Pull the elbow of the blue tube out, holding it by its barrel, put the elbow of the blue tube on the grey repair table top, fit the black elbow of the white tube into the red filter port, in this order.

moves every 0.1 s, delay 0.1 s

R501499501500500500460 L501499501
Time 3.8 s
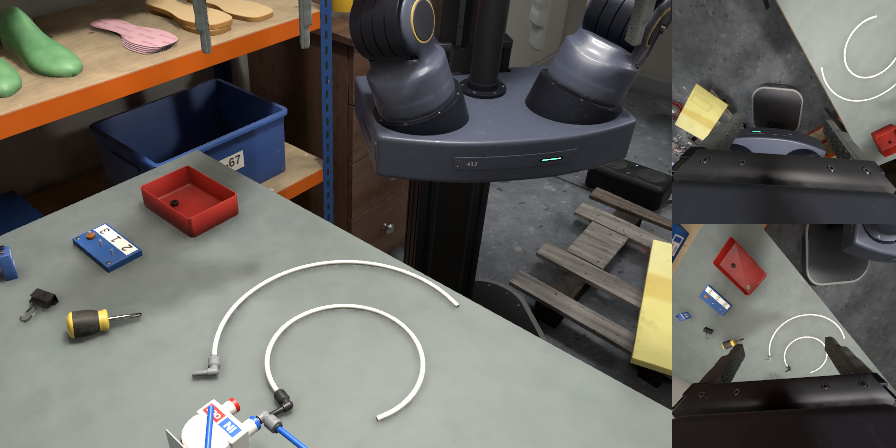C536 R474573445500600500599500513110e502505518 L573570436500600500401500487110e623506497

R502502495500505500460
R503507486500512500460
R503511480500517500500
R503512478500518500500
R503511478499518500460
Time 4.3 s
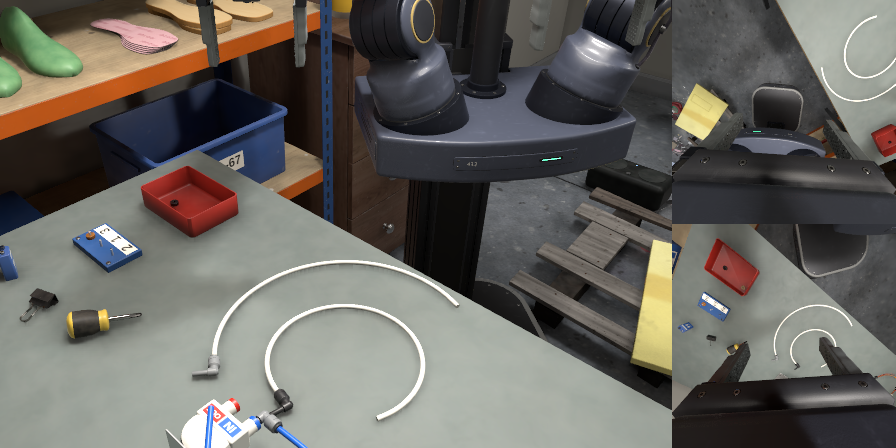C536 R475577438500600501600500494088e498505513 L573569436500600500401500487110e623506497

R503511478499518500460
R503511479499518500460
R503511479500517500472
R503510478500518501500
R504511478499518501500
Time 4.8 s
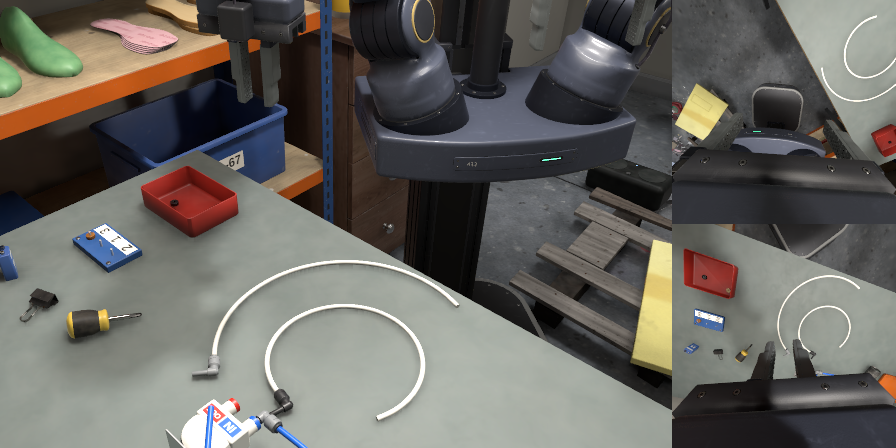C536 R476583426500600501592500461024e491508502 L573569436500600500401500487110e623506497

R503511479499518500500
R503511479500518500500
R503511478500518500500
R503511479499517500500
R503511479499518500500
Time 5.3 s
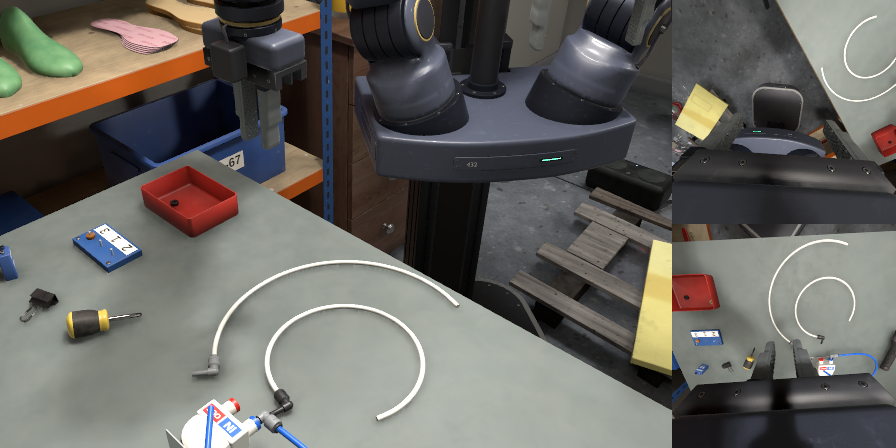C536 R478590413500600501573500432024e486512490 L573569436500600500401500487110e623506497

R503510479500518500500
R504511478500518500500
R504511478499518500500
R503511478499518501500
R503511478499517501500
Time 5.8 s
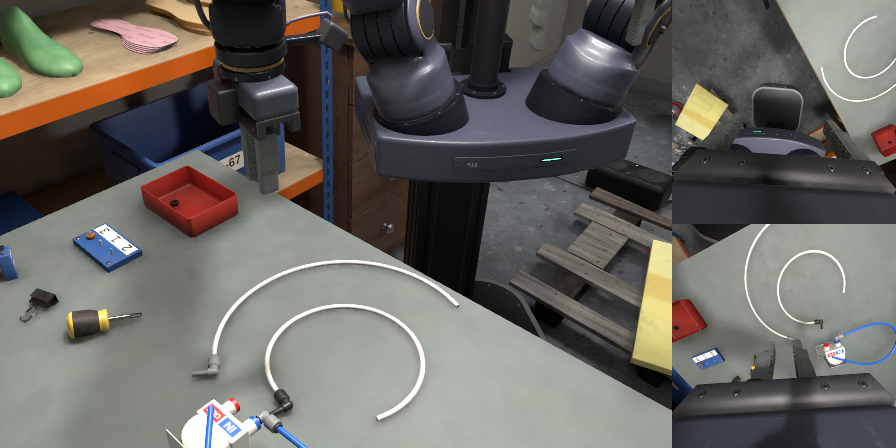C536 R479597399500600500543500410024e484519475 L573569436500600500401500487110e623506497

R503511479500517500500
R503511479500518500500
R503511479499518500500e499515478
R503511479499518500500
R503511478500518500500
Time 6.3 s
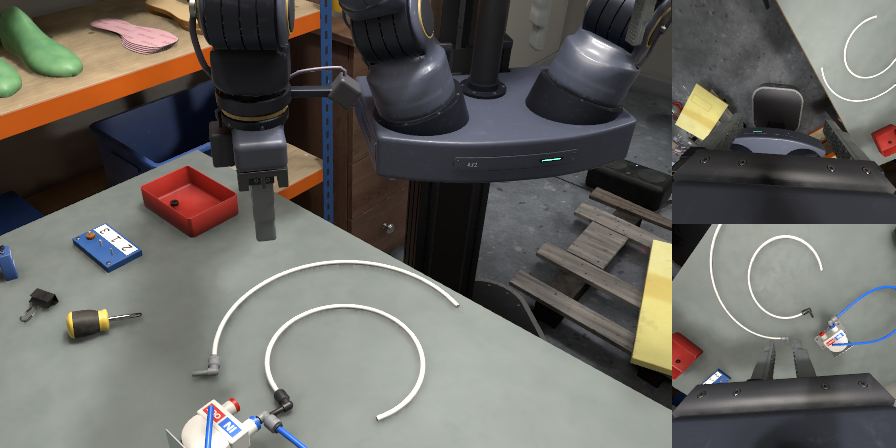C536 R480604387500600500511500401024e485526464 L573569436500600500401500487110e623506497

R504511478500518500500
R504511479499518500500
R503511479499518501500
R503510478499517501500
R503510478500517500500
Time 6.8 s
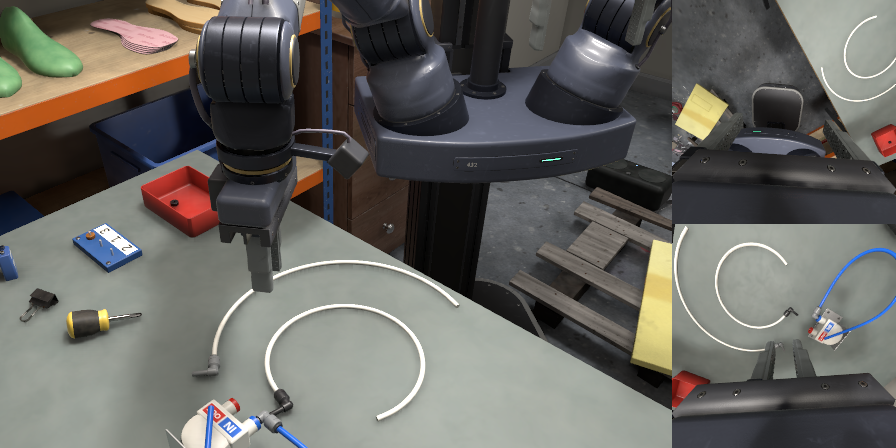C536 R481610376500600500480500402024e487533454 L573569436500600500401500487110e623506497

R504511478500518500500
R503512479499518500500
R503513479499518500500
R503515478500518500500
R503523479500517501500
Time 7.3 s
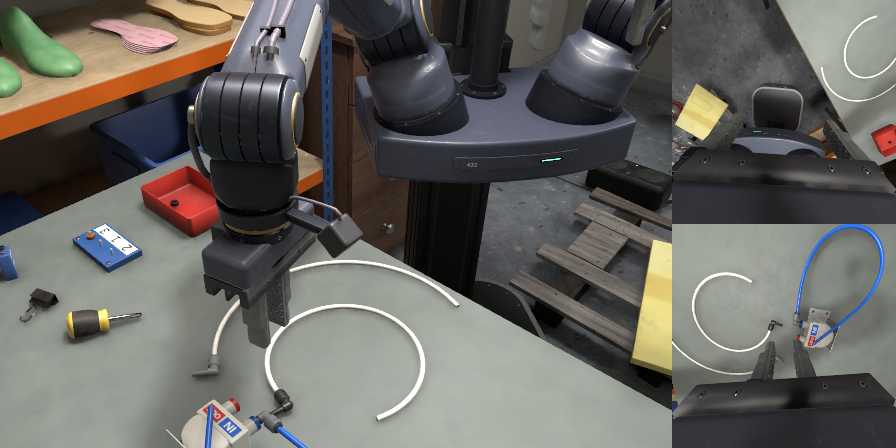C536 R483617363500600500448501415024e492546442 L573569436500600500401500487110e623506497

R502531481499515501500
R502534487499511500500
R502530494499506500500
R501520499
hold
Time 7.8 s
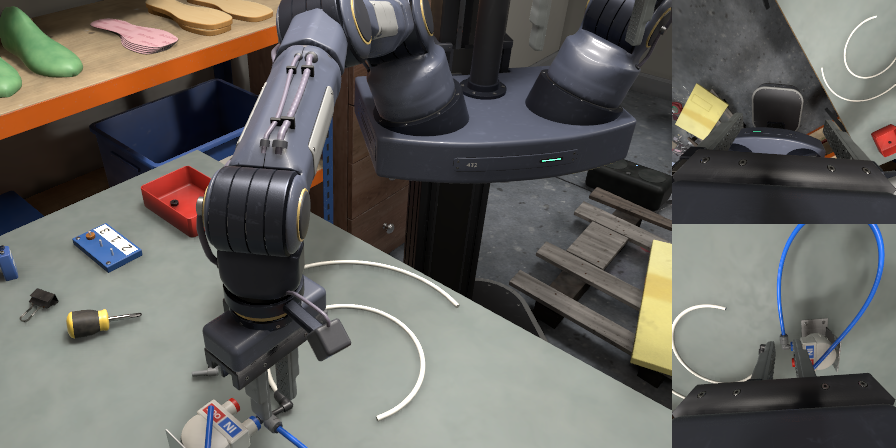C536 R484633356500600500431500427024e496562433 L573569436500600500401500487110e623506497

R500500501
hold
hold
R501504502
R501512502
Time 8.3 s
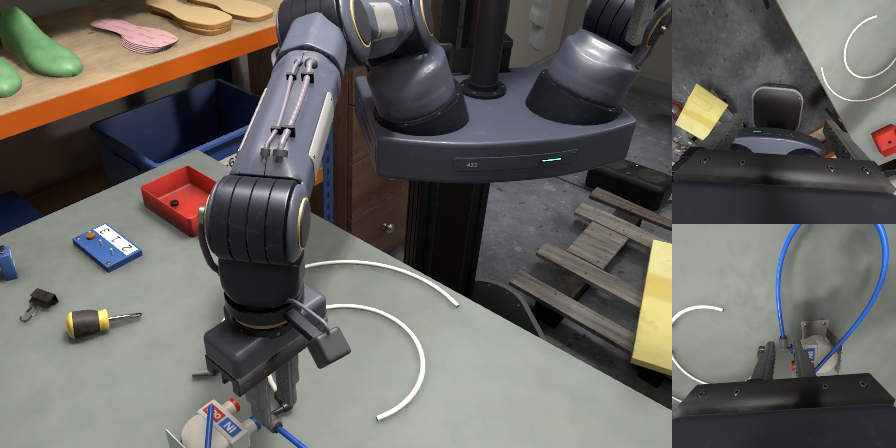C536 R483634356500600500431500427024e496563432 L573569436500600500401500487110e623506497

R501518501
R501520501
R501513501
R501505501500500500500
hold
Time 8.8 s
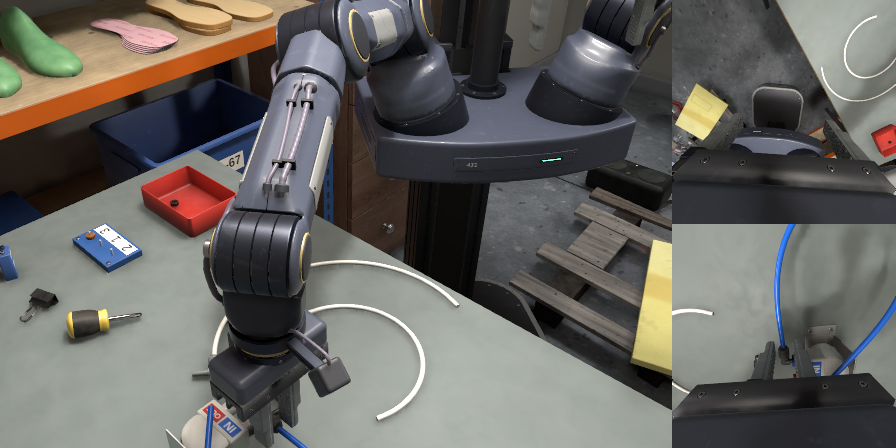C536 R483643356500600500431500427024e496567432 L573569436500600500401500487110e623506497

hold
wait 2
R501498502
R502497503
hold
hold
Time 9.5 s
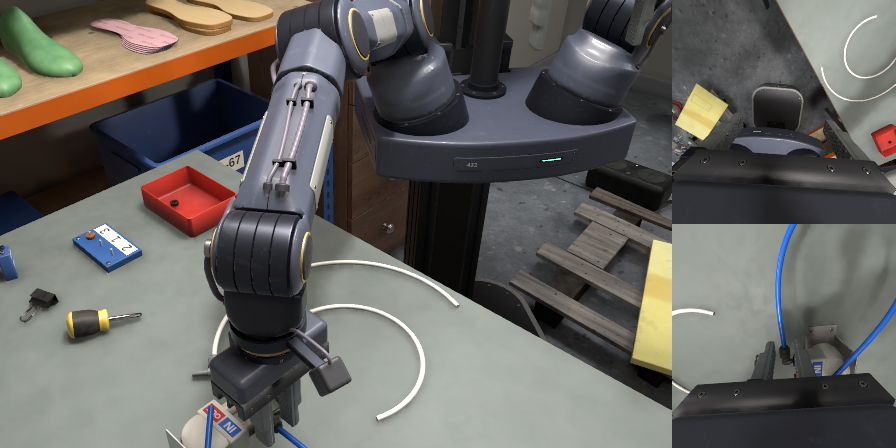C536 R484643356500600500431500427024e496567432 L573569436500600500401500487110e623506497

hold
R501499501500500500476
hold
hold
hold
hold
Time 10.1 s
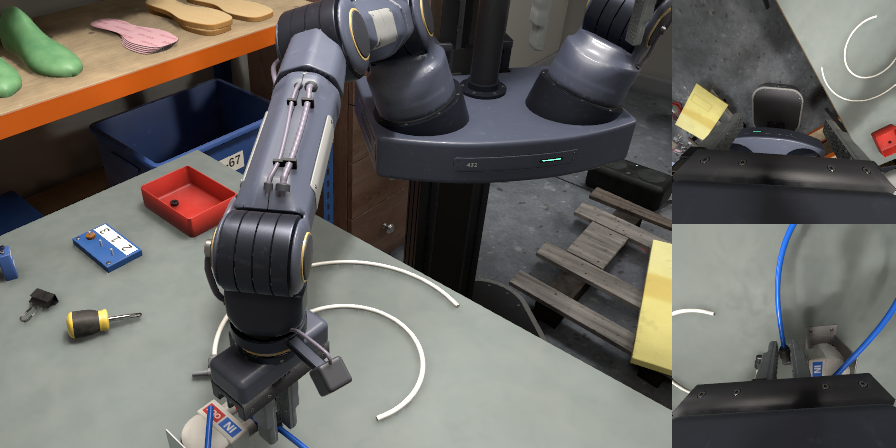C536 R484643356500600500431500427014e496567432 L573569436500600500401500487110e623506497

hold
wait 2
R503498504
R505498506
R507498508
R510498511
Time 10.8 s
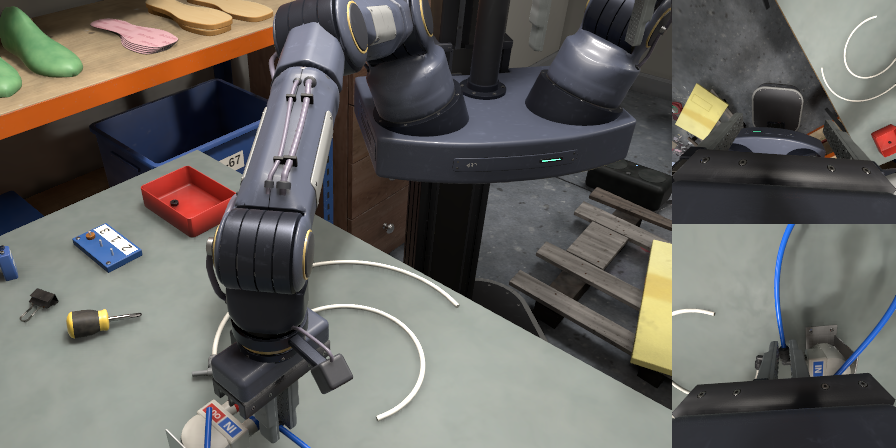C536 R484643357500600499431499427014e495563433 L573569436500600500401500487110e623506497

R511498513
R510499512e497488505
R506499507e497495502
R502499503
hold
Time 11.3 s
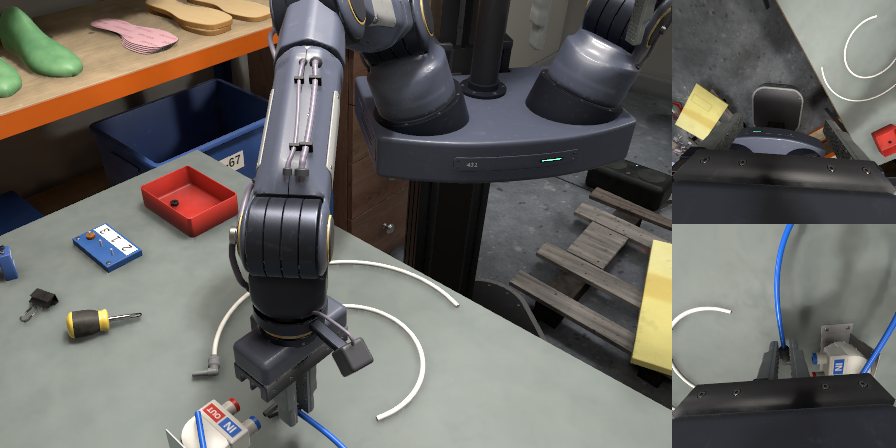C536 R488643361500600500431500427014e494558435 L573569436500600500401500487110e623506497

L501500502
R502498502
R506492508500497500500
R511485516500495500500
R518477524500492500500
R524475529500490500500
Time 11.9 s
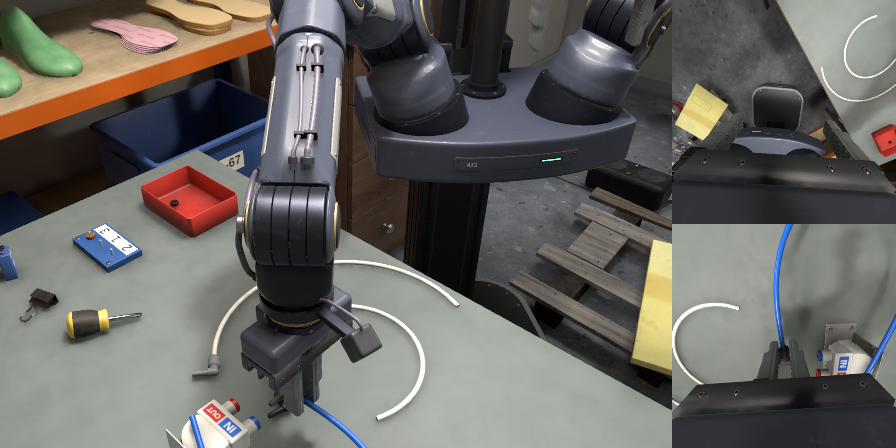C536 R491640364500600500434500425014e494552437 L573570436500600500401500487110e623506497

R532478530500487500500
R537485528500484500500
R539493522501483500500
R542499518501483500500e508491504
R543505514500483500500
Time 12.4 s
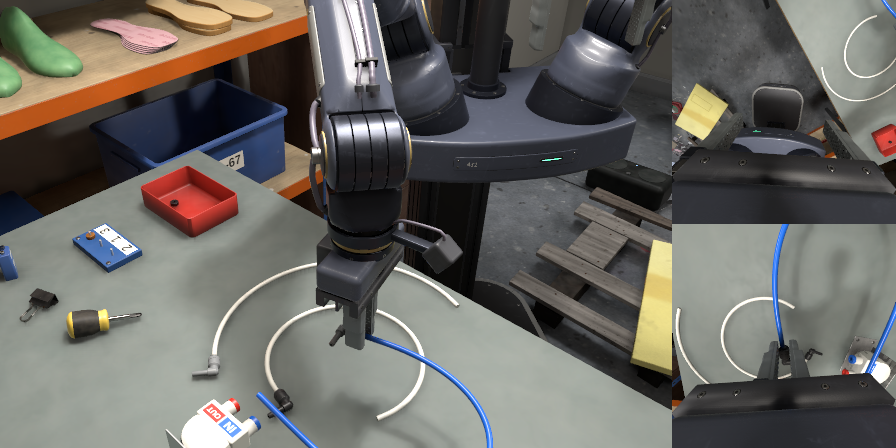C536 R508631378500600500456500410014e497535447 L573569437500600500401500487110e623506497

R544509511500483500500
R544515508500483500500
R542520505500484500500
R537525504500486499500
R528528503500489499500
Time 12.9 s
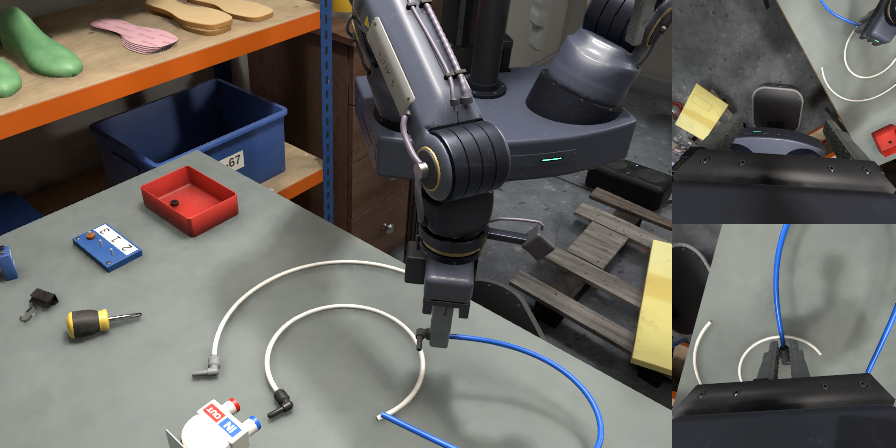C536 R531638383499600500487500401014e505537443 L573570437500600500401500487110e623506497

R517530502499493500500
R508528501499497500500e504518488
R502520501
R500512501
R500505501
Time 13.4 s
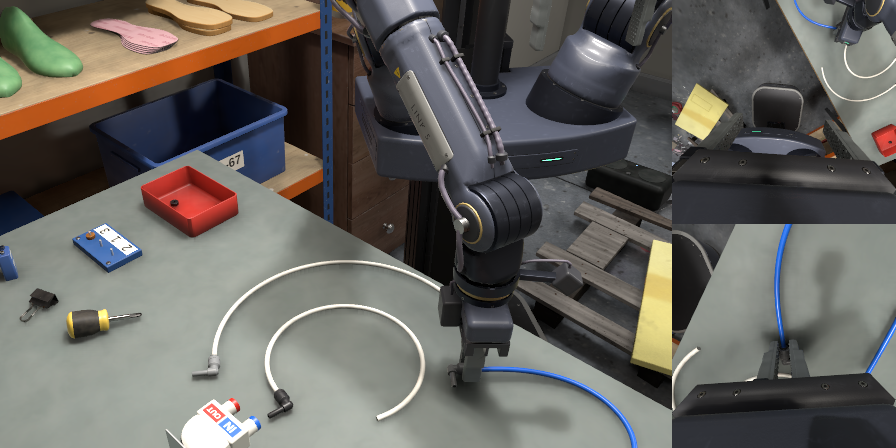C536 R539653384500600500498500400014e509545437 L573570436500600500401500487110e623506497

hold
hold
hold
R500500501500500500516
hold
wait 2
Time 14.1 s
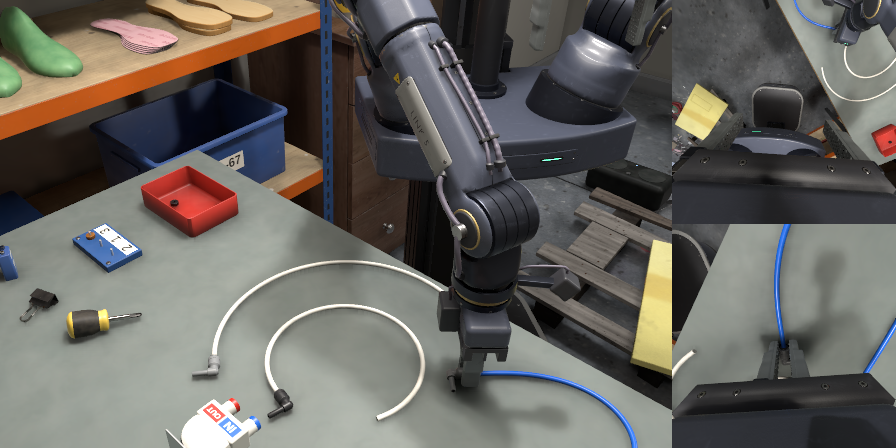C536 R539654384500600500498500400017e509546437 L573570437500600500401500487110e623506497

hold
hold
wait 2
R501487501500506500500
R500476501500511500500
R497469500500515500500
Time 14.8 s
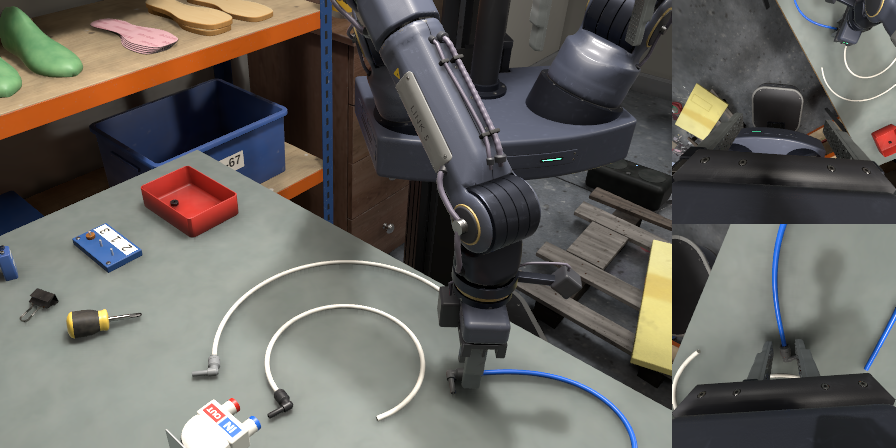C536 R539651384500600500492500400030e509544437 L573570436500600500401500487110e623506497

R490470499500517500500
R478476498500518500500
R466484497500519500500
R456491495500519500500
R450495494500518500500e478502504
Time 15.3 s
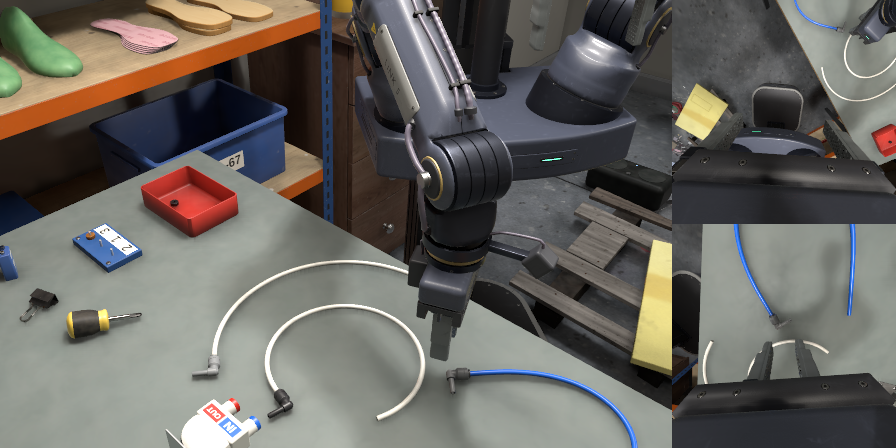C536 R528639382500600500460500408030e506536443 L573570437500600500401500487110e623506497

R446497493500518500500e477505503
R447497494500518500500e481506502
R447497494500518501500e483507502
R448497494500518501500 L501499501
R450502494500517500500
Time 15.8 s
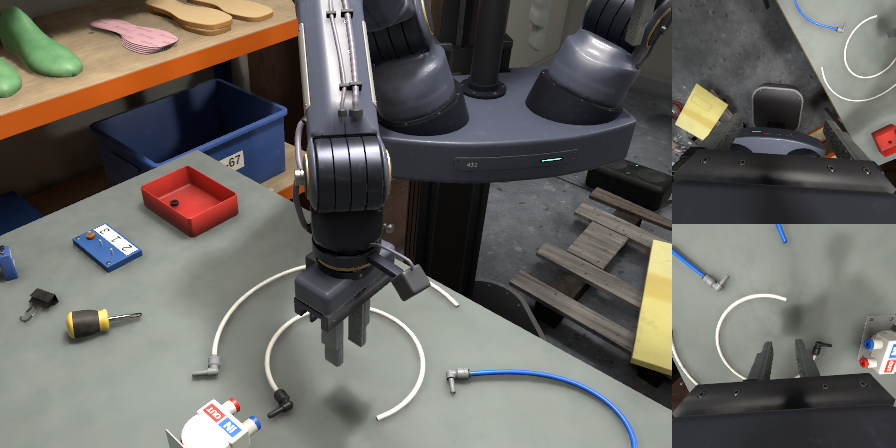C536 R499637378500600500432500427030e495538446 L573570437500600500401500487110e623506497

R454509495500516500500
R470517497500511500500
R487521499
R497514501499501501500
R500504501
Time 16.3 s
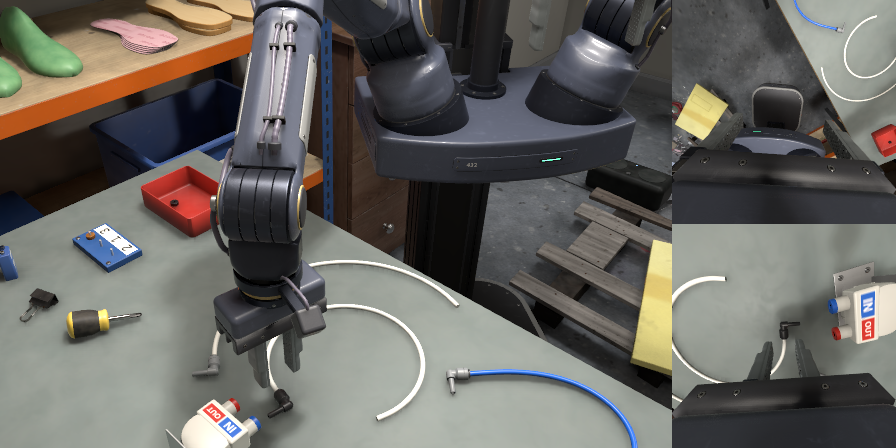C536 R482646376500600500418500442030e489546443 L573570436500600500401500487110e623506497

hold
R501499501500500500500
hold
R501500501
R501507501
R501515501
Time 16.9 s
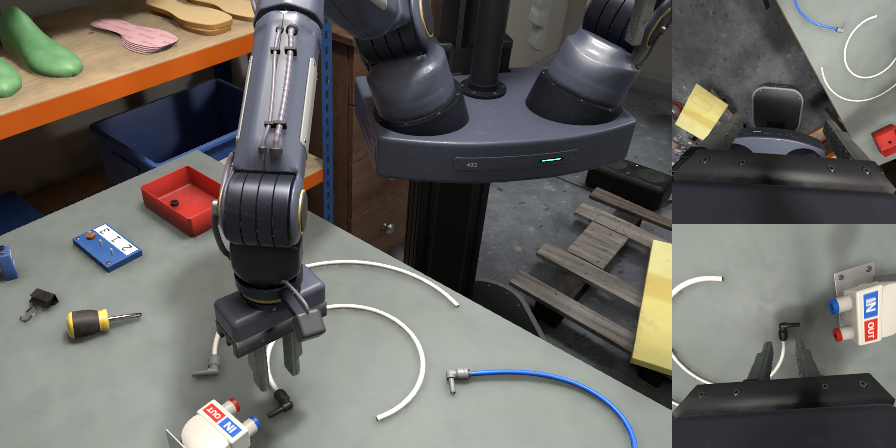C536 R482646376500600500418500442030e489546443 L573569436500600500401500487110e623506497

R501519500
R501517501
R500510501500500500500
hold
hold
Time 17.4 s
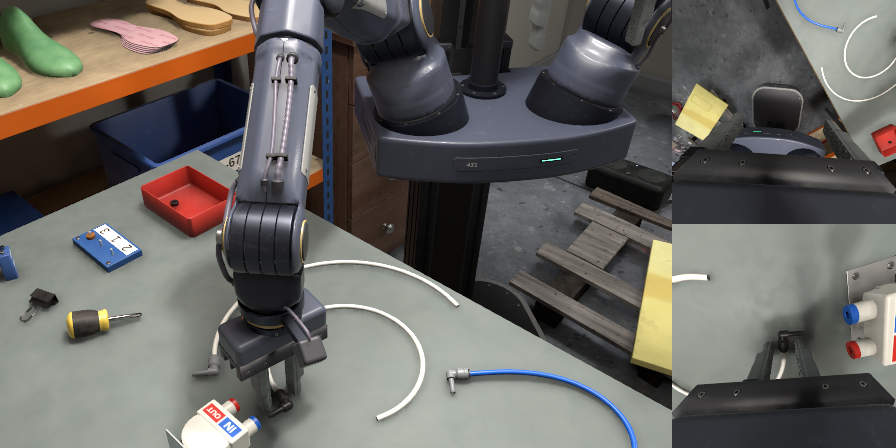C536 R482654376500600500418500442030e489551440 L573569436500600500401500487110e623506497

hold
R501499501500500500470
hold
hold
hold
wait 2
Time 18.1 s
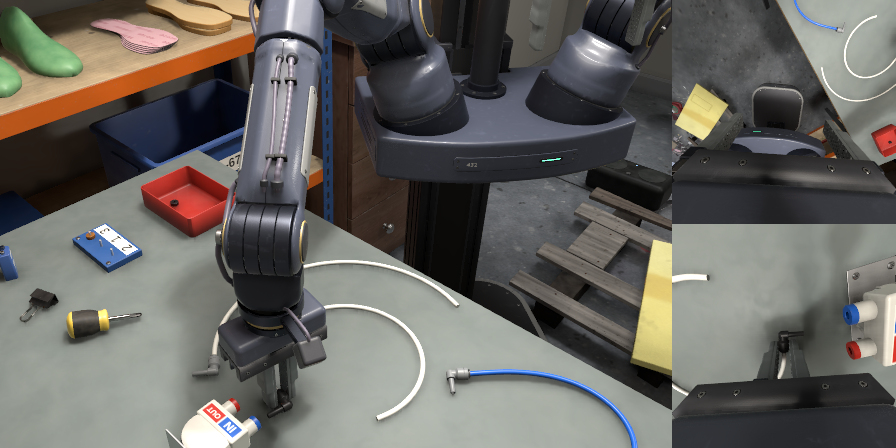C536 R482654376500600500418500442014e489551440 L573569436500600500401500487110e623506497

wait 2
R500488501500497500500
R498478501500494500500
R491475500500490500500e492493508
R484476499500486500500
R481484495500489500500
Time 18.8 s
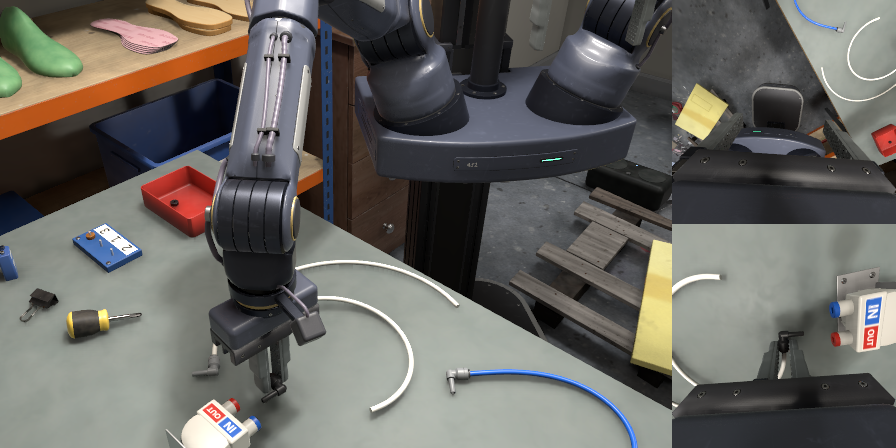C536 R479646376500600500426500433014e487548443 L573569436500600500401500487110e623506497

R485492491500495500500
R492497493500498500500
hold
hold
hold
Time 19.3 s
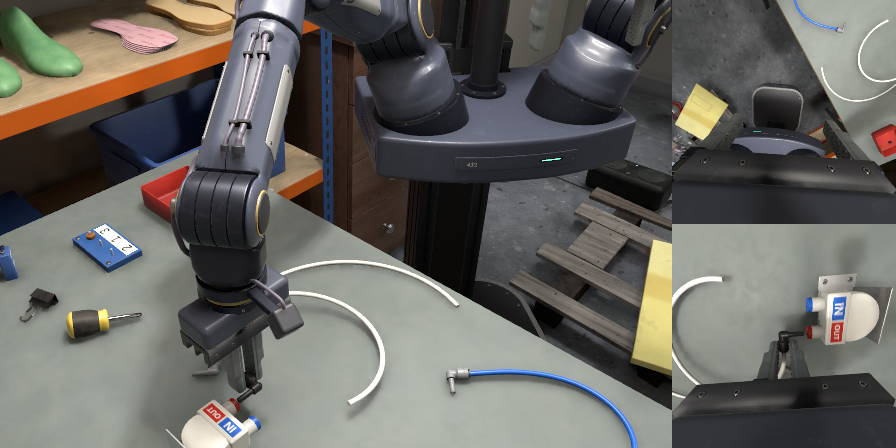C536 R473643373500600500431501427014e485551443 L573570436500600500401500487110e623506497

hold
R500499500
R499500499
R498500498
R498499497
R498499497
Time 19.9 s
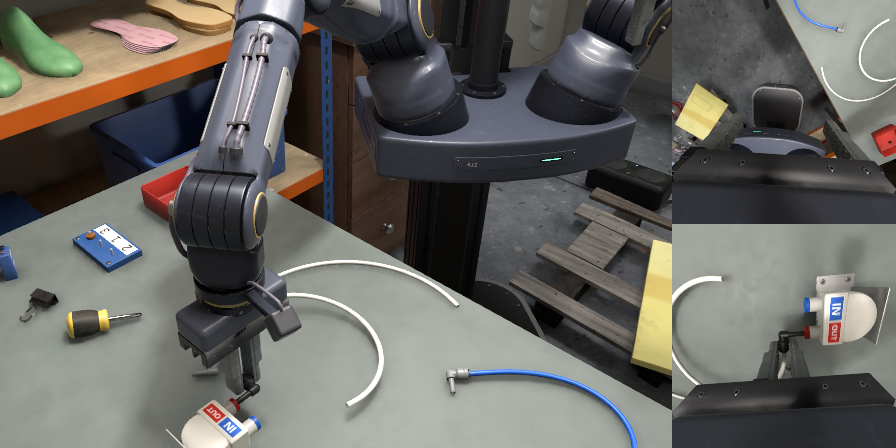C536 R473643372500600500431501427014e485552442 L573569436500600500401500487110e623506497

R497499497500500500500
R498499498
hold
hold
hold
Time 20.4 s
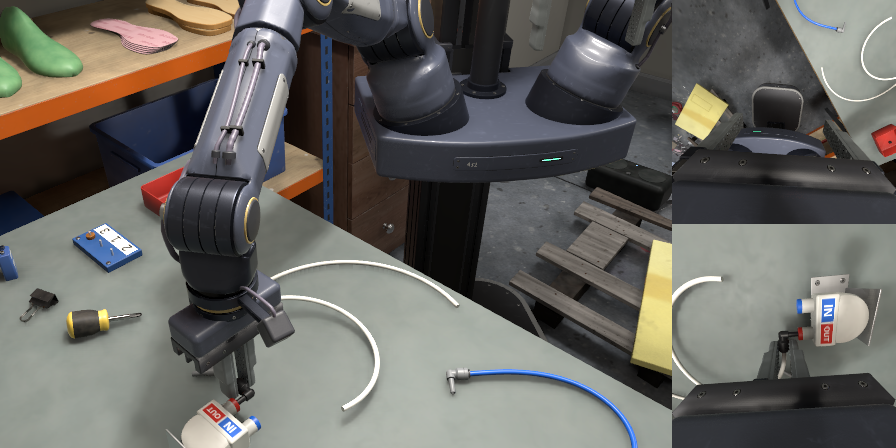C536 R471643370501600501431501427014e485554441 L573569436500600500401500487110e623506497

R499499499500501500500
R496499496500502501500
R495499495499502502500
R494499494497502502500
R494498494
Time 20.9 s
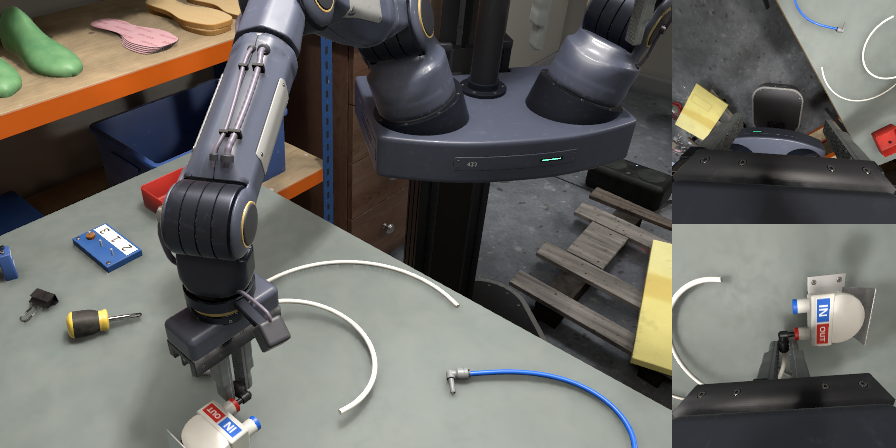C536 R471643370500600501430501428014e485555440 L573569437500600500401500487110e623506497

hold
hold
R499498499499501501500
R500498500
R501498501500499500500
R501498502501497499500
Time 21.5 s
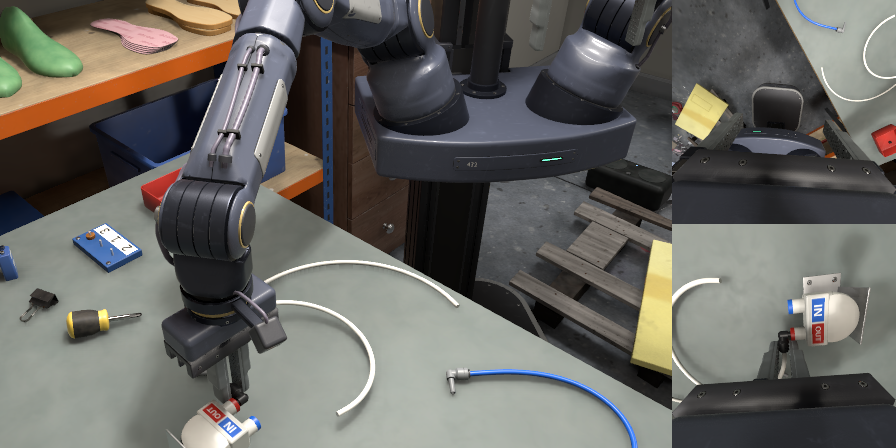C536 R470643369500600500430500429014e485555440 L573570436500600500401500487110e623506497

R502499502
hold
hold
hold
R501499501500500500510
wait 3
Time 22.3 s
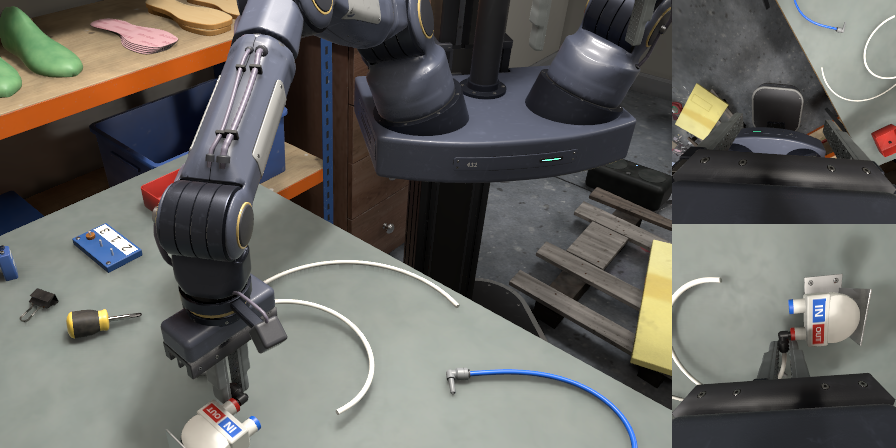C536 R470643369500600501431501428014e485556440 L573569437500600500401500487110e623506497

hold
hold
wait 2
R501488501
R501476501
R502467502
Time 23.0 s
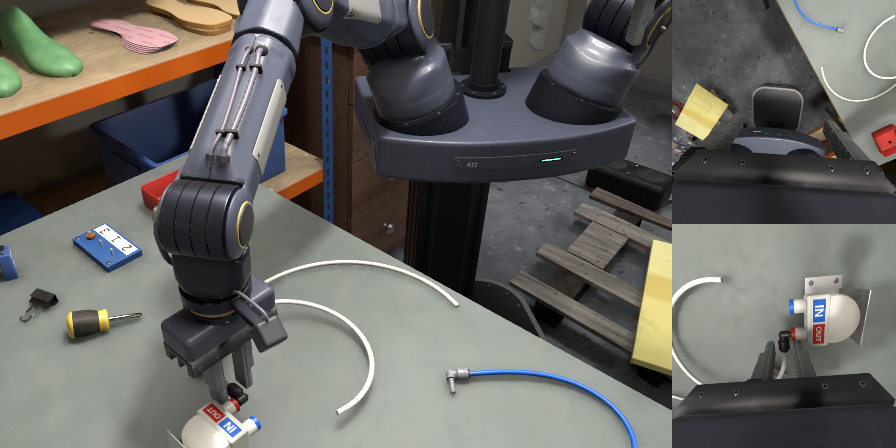C536 R470642369501600501431501428024e485555440 L573570436500600500401500487110e623506497

R503463504
R507457509
R512454513
R512460512
R509470510
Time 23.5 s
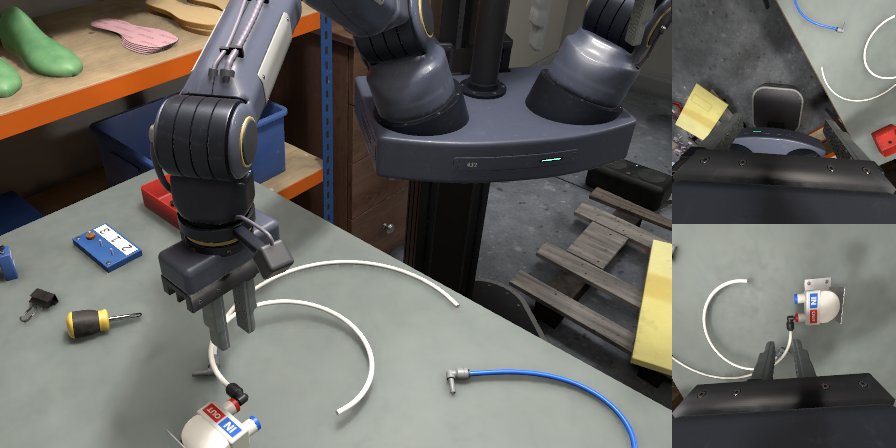C536 R473621372500600501431501428024e487542446 L573569436500600500401500487110e623506497

R505484506
R503494503
hold
hold
hold
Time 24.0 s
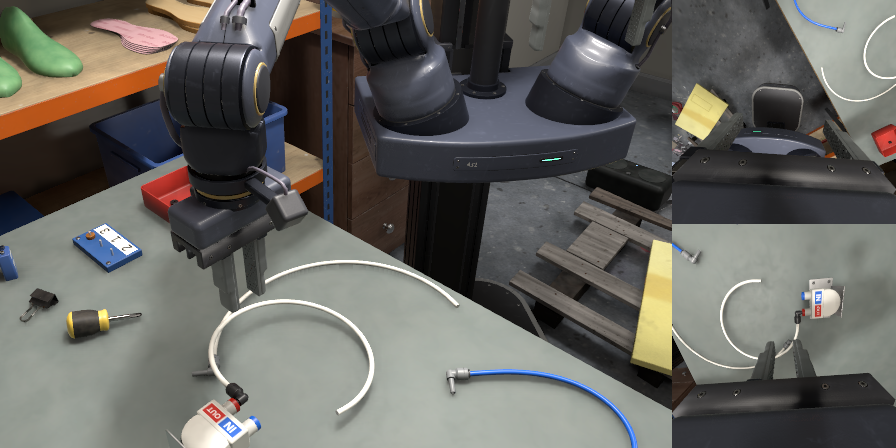C536 R475613374500600501431501428024e489537449 L573570436500600500401500487110e623506497

hold
hold
hold
hold
hold
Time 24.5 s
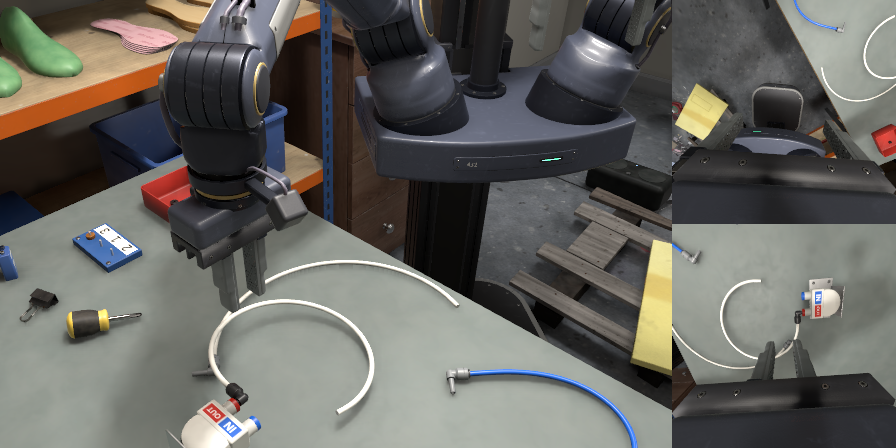C536 R475613374500600501431501428024e489538449 L573569436500600500401500487110e623506497

done
